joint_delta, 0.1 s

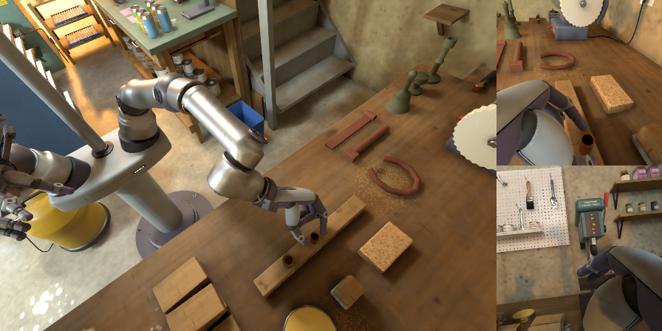R joints -45 4 146 41 -58 4, 424 -68 219, 66 56 -50, 74 -40 54, 106, tips 16 -12 136, 28 115 137, 5 116 138, -18 116 134. L joints 3 57 38 122 -54 -63, 782 355 52, 62 -11 -78, -3 -99 11, 12, tips 16 -27 136, 25 -76 138, 6 -35 94, -11 -30 85. Camera 888 171 611, -53 27 -80, 60 79 -12

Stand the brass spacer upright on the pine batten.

L504441589483520527505t500504500i500496500m500499504r500499502
